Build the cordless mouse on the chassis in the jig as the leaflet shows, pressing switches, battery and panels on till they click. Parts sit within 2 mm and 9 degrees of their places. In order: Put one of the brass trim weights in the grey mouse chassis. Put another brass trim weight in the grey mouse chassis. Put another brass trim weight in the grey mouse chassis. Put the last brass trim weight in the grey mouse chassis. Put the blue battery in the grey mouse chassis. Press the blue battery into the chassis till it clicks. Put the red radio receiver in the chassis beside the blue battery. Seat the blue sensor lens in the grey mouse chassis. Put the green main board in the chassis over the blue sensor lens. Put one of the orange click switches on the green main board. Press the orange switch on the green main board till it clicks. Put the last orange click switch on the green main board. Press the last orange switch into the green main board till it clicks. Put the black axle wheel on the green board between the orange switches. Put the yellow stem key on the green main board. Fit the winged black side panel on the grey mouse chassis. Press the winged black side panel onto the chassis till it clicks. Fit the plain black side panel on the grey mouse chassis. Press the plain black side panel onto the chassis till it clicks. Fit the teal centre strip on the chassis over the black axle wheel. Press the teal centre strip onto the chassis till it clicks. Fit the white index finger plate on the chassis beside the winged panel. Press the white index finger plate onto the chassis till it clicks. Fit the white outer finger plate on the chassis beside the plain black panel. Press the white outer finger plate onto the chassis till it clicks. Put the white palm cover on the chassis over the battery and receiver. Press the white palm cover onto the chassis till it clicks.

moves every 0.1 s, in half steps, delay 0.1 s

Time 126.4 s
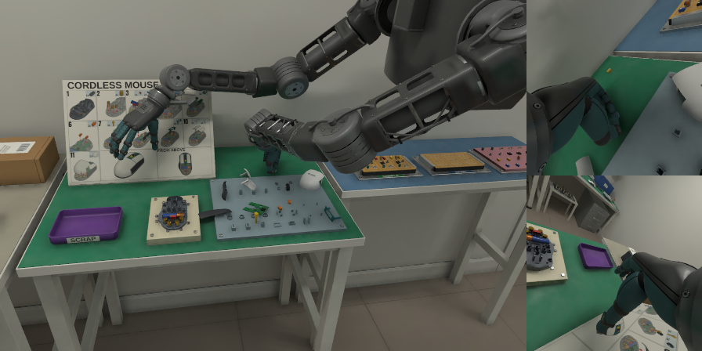C530 R421618486478598497443485419096t515488623i521606624m504606625r487607622e524579544 L514648519501600500472501404001t517466606i519444608m507456569r490459562e543574421

Lt500501500i500499500
Lt500503500i500497500
Lt500505500i500495500
Lt500503500i499493500m500500502r500500501
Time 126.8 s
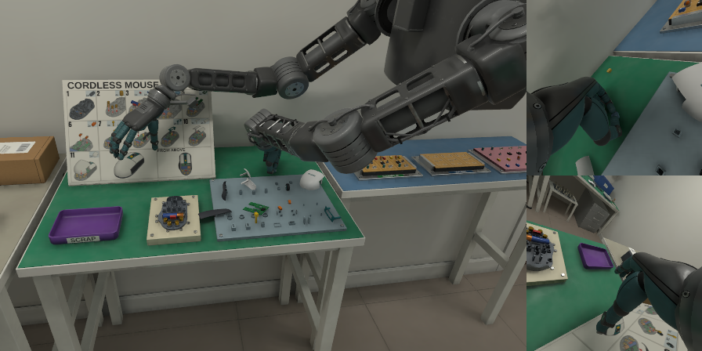C530 R421618486478598497443485419096t515488623i521606624m504606625r487607622e524579544 L514648519501600500472501404003t517467606i519442608m506456569r490459562e543574421

Lm500500503r500501503
Lm500500504
Lr500501503
hold
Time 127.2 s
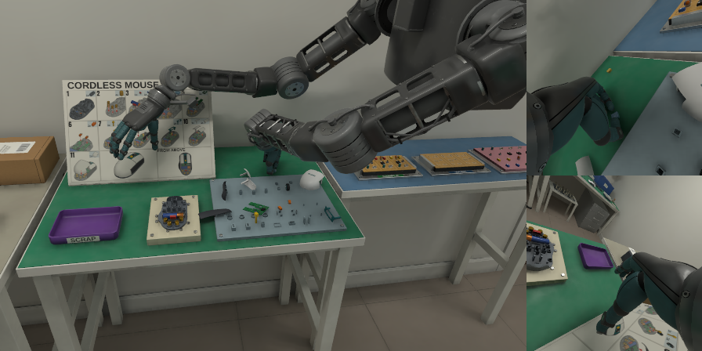C530 R421618486478598497443485419096t515488623i521606624m504606625r487607622e524579544 L514648519501600500472501404008t517470606i518436608m506457573r490460565e543574421

hold
L500492500m500500501
L500480500
L500464500
L500452500
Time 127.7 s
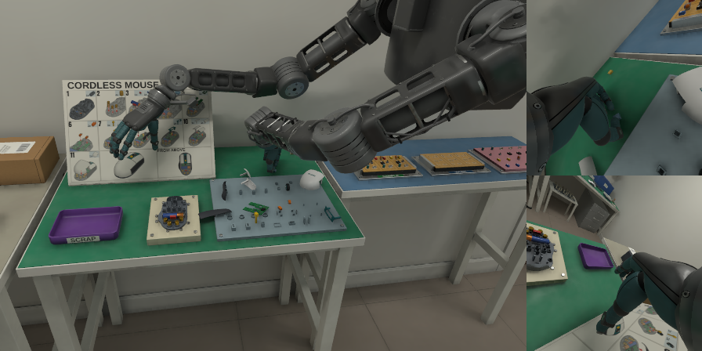C530 R421618486478598497443485419096t515488623i521606624m504606625r487607622e524579544 L514645519501600500472501404008t517470606i518436608m507457574r490460566e543574421

L500462500
L500480500
hold
hold
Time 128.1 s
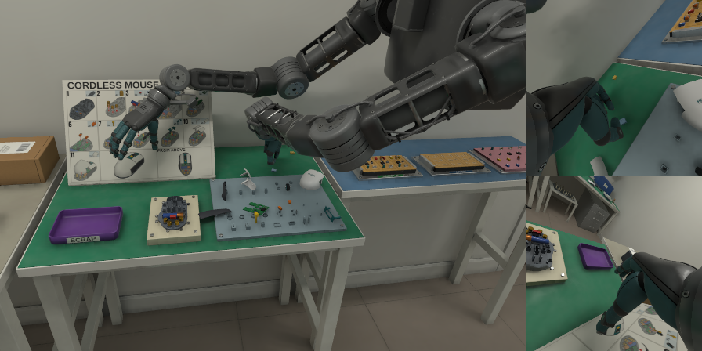C530 R420618486478598497443485419096t515488623i521606624m504606625r487607622e524579544 L514639519501600500472501404008t517470606i518436608m507457574r490460566e541571418

hold
L500500500500484500500t500501500i500499499
L500500500500468500500
L501500498500452500500i500499500
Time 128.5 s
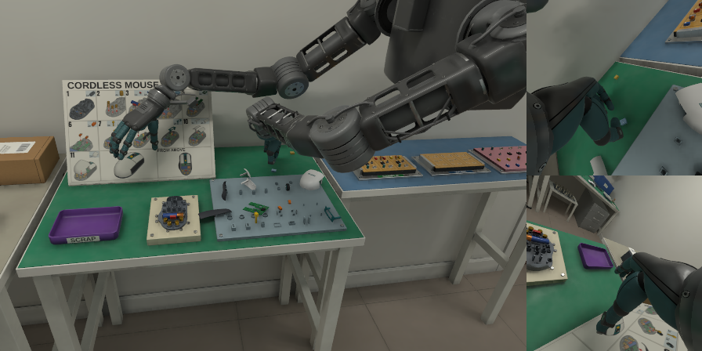C530 R420618486478598498443485419096t515488623i521606624m504606625r487607622e524579544 L514639519501600500479501402009t517470606i518436608m507457574r490460566e541572418

L501498498499444502500t500501500
L501498498499440502500e522528471
L501500498500438500500
L501504496500438500500
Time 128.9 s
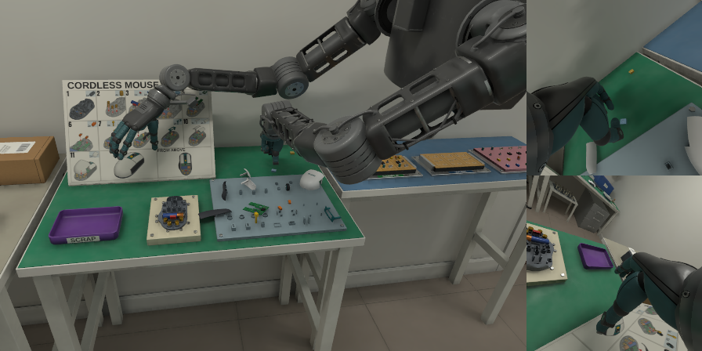C530 R420618486478598497443485419096t515488623i521606624m504606625r487607622e524579544 L514639518501600500517500401010t517471606i518435608m507457574r490460566e542574411

L499504496499438502500
L499506496501438503500
L499506497501438503500e536536511
L499508496499438502500
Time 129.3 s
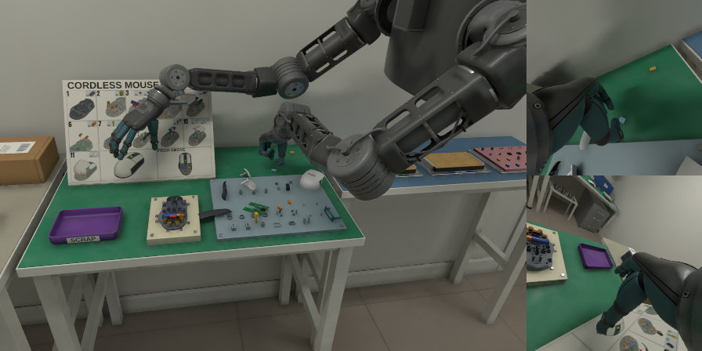C530 R420618486478598497443485419096t515488623i521606624m504606625r487607622e524579544 L514640517501600500556500417010t517471606i518435608m507457574r490460566e550582410

L499508497499438502500
L501510498500438500500e536526534
L501510498500440500500
L498508499499452502500
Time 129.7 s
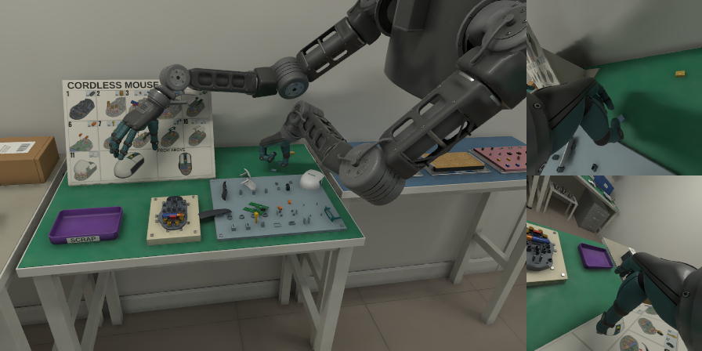C530 R421618486479598497443485419096t515488623i521606624m504606625r487607622e524579544 L514642517501600500586499448010t517471606i518435608m507457574r490460566e557589415

L498508499499464502500
L500504500499480502500
L500502500
hold
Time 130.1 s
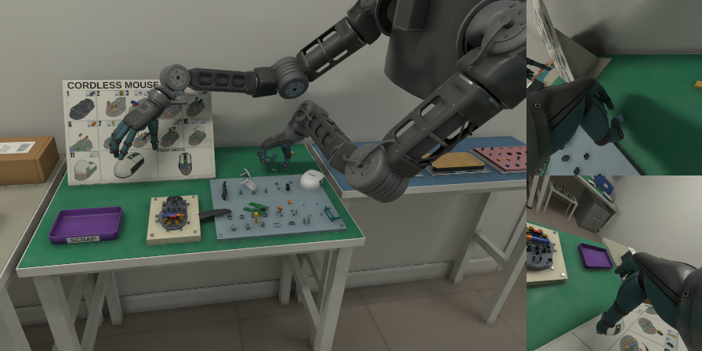C530 R421618486478598498443485419096t515488623i521606624m504606625r487607622e524579544 L514643516500600500595500468010t517471606i518435608m507457574r490460566e562591420

hold
L501510504
L504520508
L505528506
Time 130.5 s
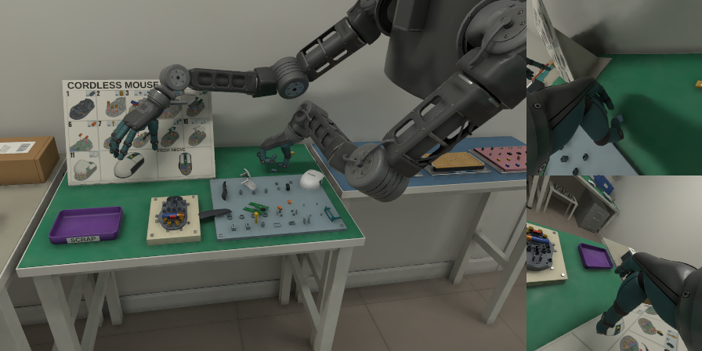C530 R420618486478598497443485419096t515488623i521606624m504606625r487607622e524579544 L514645517500600500595500468010t517471606i518435608m507457574r490460566e562591421

L501526503
L500518500
hold
hold
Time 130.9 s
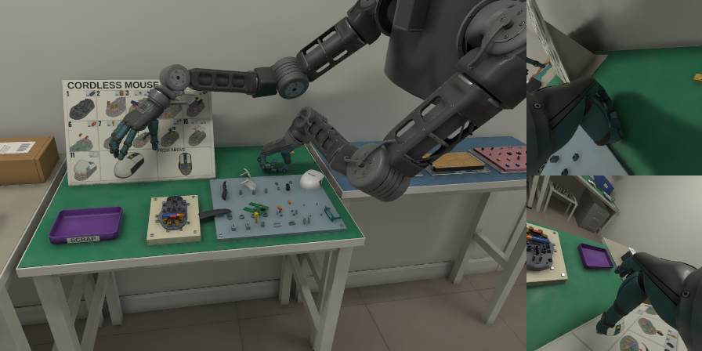C530 R421618486478598497443485419096t515488623i521606624m504606625r487607622e524579544 L514649517500600499595500468010t517471606i518435608m507457574r490460566e563592422

hold
Lt500495500i500505500
hold
Li500505500
Li501505500
Lt500499500i501505500
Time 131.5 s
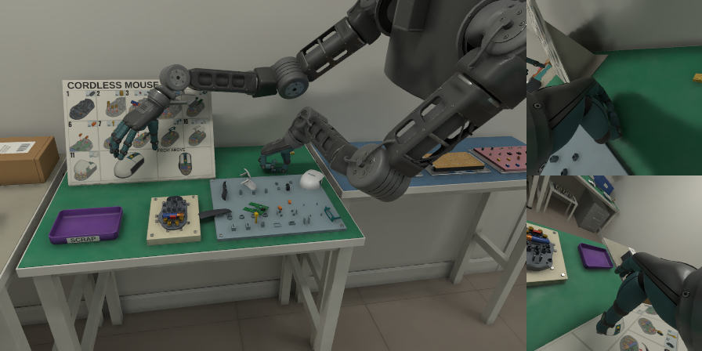C530 R421618486478598497443485419096t515488623i521606624m504606625r487607622e524579544 L514649517500600500595500468004t517467606i518439608m507457574r490460566e563592422

Lt500502500i500501499
Lt500501499i500501498m500500498r500500499
Lm500500497r500500498
Lt500498499i500503499r500500497
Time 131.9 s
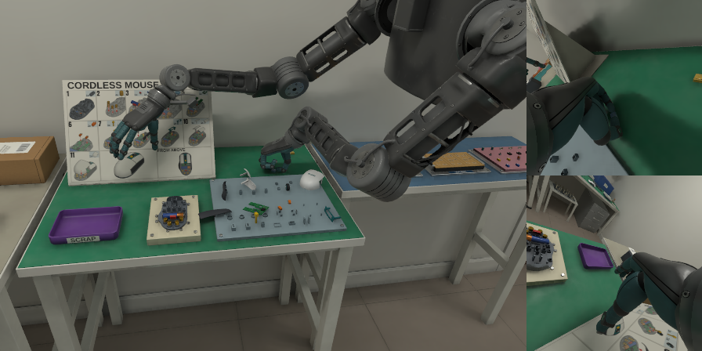C530 R420618486478598497443485419096t515488623i521606624m504606625r487607622e524579544 L514649517500600500595500468003t517468606i518442608m507457574r490460566e563592422

Lm500500497
Lr500499498
hold
Lm500500499r500499499
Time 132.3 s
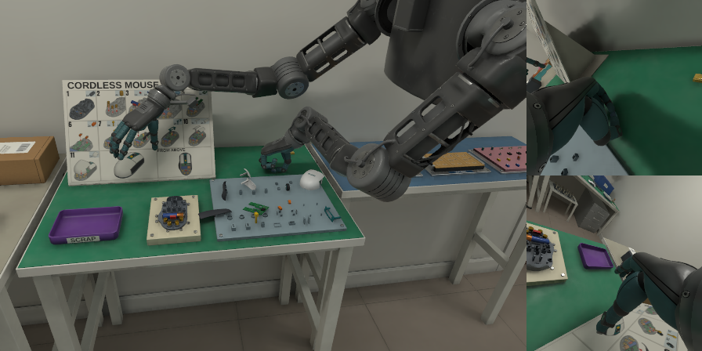C530 R421618486478598497443485419096t515488623i521606624m504606625r487607622e524579544 L514649517500600500595500468003t517467606i518442608m507456570r490460563e563592422

L500498500
L498486499
L495466496
L479440479500492500500e467480479
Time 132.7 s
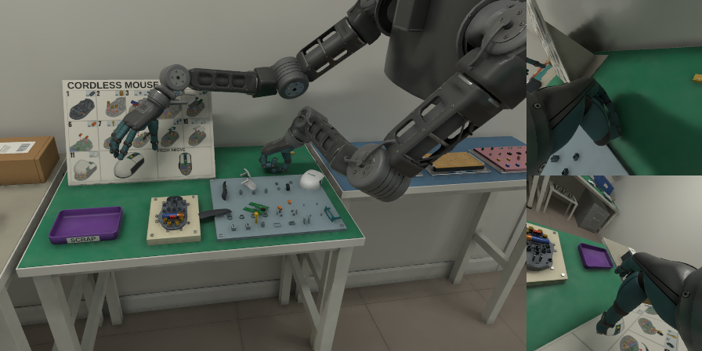C530 R421618486478598497443485419096t515488623i521606624m504606625r487607622e524579544 L515648517500600500595500468002t517467606i518442608m507456569r490459562e563592422

L459422456500482500500e444466464
L437424432500480500500e432452448
L425440418500482500500e435448438
L419458410498484499500e447448433
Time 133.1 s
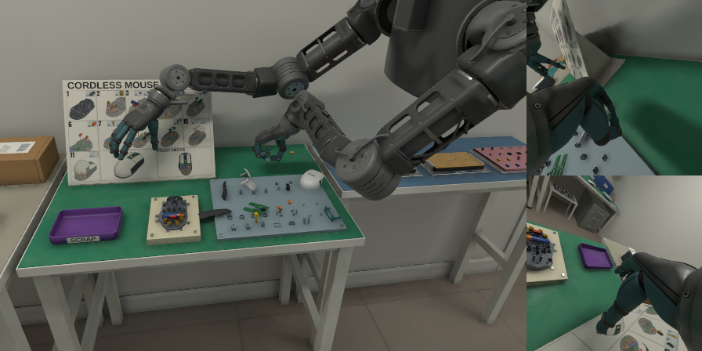C530 R420618486478598497443485419096t515488623i521606624m504606625r487607622e524579544 L507634510500600500597500477002t517467606i518442608m507457569r490459562e554586415

L417468409499486497500e465462437
L417474409501486498500e480472442
L415480409500486500500e488478444
L414486406499488502500
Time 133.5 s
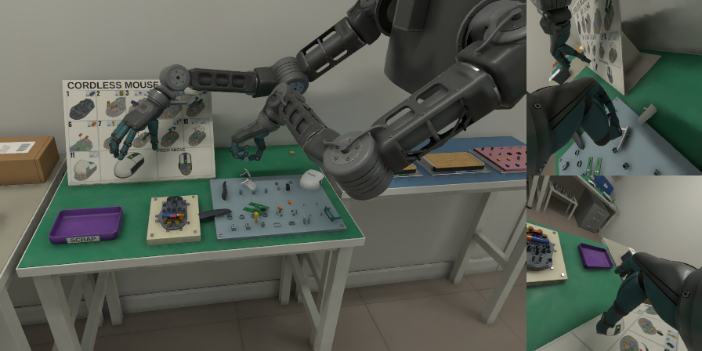C530 R420618486478598497443485419096t515488623i521606624m504606625r487607622e524579544 L491627492501600500599499487002t517467606i518442608m507457569r490459562e546578402

L414492406500488500500
L414500406500488500500
L414506406500486500500
L416514407499486502500e493480475
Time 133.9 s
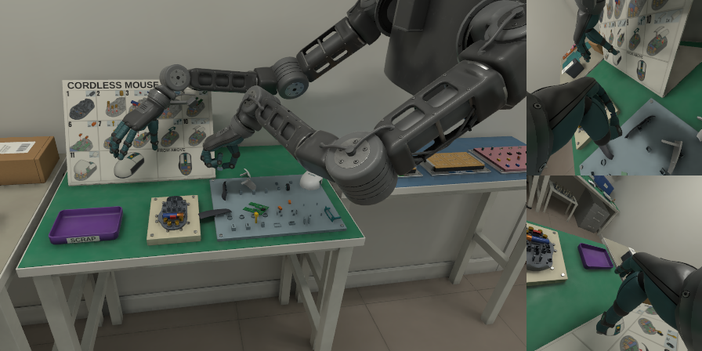C530 R421618486478598497443485419096t515488623i521606624m504606625r487607622e524579544 L473625473500600500600500496002t517467606i518442608m507457569r490459562e545574393

L417524409499484502500e493482483
L420540414500484500500
L429556424500482500500
L451562447499484502500
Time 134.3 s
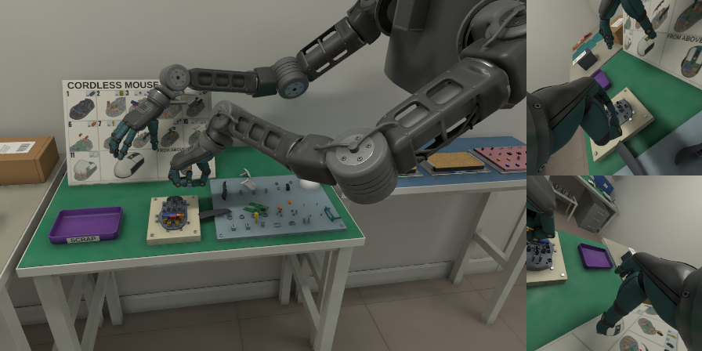C530 R420618486478598497443485419096t515488623i521606624m504606625r487607622e524579544 L456629454500600500600500507002t517467606i518442608m507457569r490459562e543571390

L475558471499486502500
L492538491
L498514499
hold
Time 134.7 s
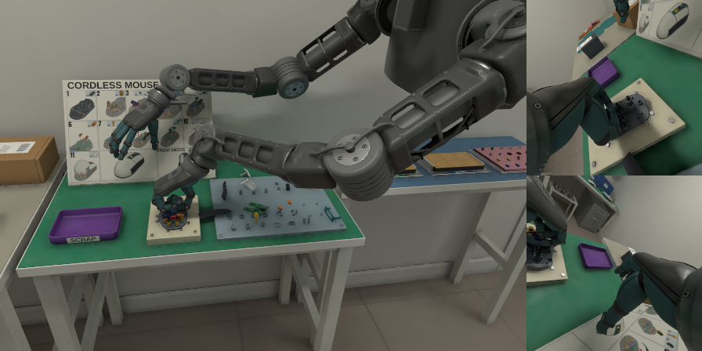C530 R421618486478598498443485419096t515488623i521606624m504606625r487607622e524579544 L450640446500600500599500516002t517467606i518442608m507457569r490459562e543573394

hold
hold
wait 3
L503502499500498500500
hold
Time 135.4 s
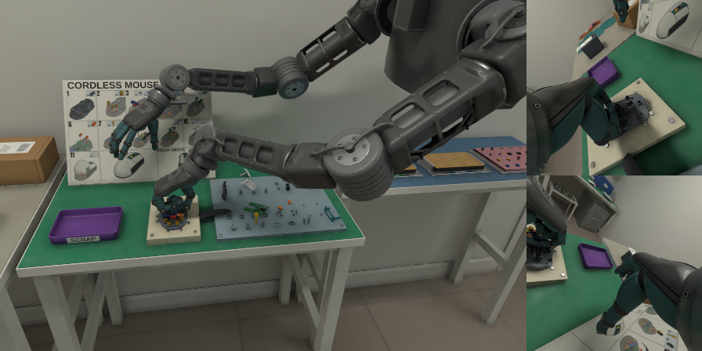C530 R421618486478598497443485419096t515488623i521606624m504606625r487607622e524579544 L450640446500600500599500516002t517467606i518442608m507457569r490459562e544573394

hold
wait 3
L502500501501500498500
L502504501
L500506500
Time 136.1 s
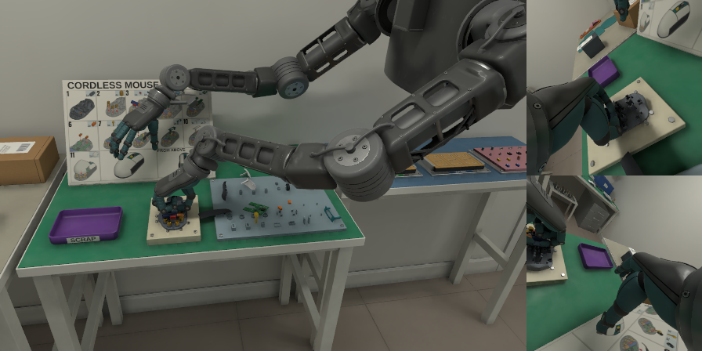C530 R421618486478598497443485419096t515488623i521606624m504606625r487607622e524579544 L450641446500600500599500517002t517467606i518442608m507457569r490459562e544573394

hold
L500500500
hold
hold
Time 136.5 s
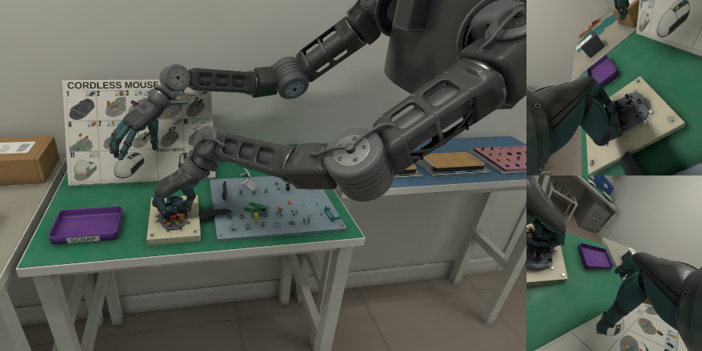C530 R421618486478598497443485419096t515488623i521606624m504606625r487607622e524579544 L450641446501600500599499517002t517467606i518442608m507457569r490459562e544573395

hold
hold
hold
Lt500499500
Lt500499500i500501500
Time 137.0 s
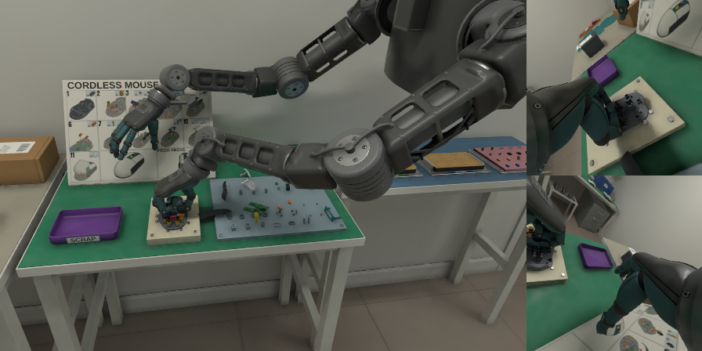C530 R421618486478598497443485419096t515488623i521606624m504606625r487607622e524579544 L450641446501600500599499517002t517467606i518442608m507457569r490459562e544573395

Lt500501500i500499500
Lt500503500i500497500
hold
Lt500502500
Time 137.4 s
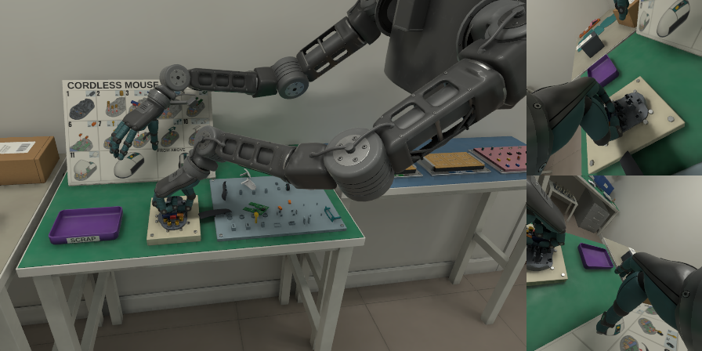C530 R421618486478598497443485419096t515488623i521606624m504606625r487607622e524579544 L450641446501600500599499517003t517468606i518442608m507457569r490459562e544573395

hold
L501494498
L501484498t500499500
L500472500i499499500m500500501r500500501
